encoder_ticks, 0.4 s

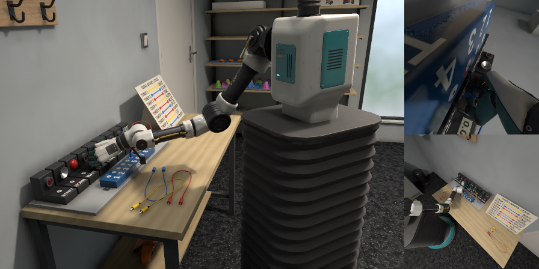R joints 20 23 62 18 -13 -72, 608 -511 783, 56 -72 -41, 77 63 -4, 0, tips 18 36 106, 18 57 108, 7 45 63, -10 43 56, -22 42 51. Torso joints 336. Base. Camera 710 749 1307, -40 -85 -34, -90 44 -3
2279,2315,2758,2251,1900,1232,0,18,36,106,18,57,108,7,45,63,-10,43,56,-22,42,51,336,0,0,2048

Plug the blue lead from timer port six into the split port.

2279,2310,2732,2277,1917,1203,0,22,56,93,23,37,94,7,45,63,-10,43,56,-21,42,51,336,0,0,2048
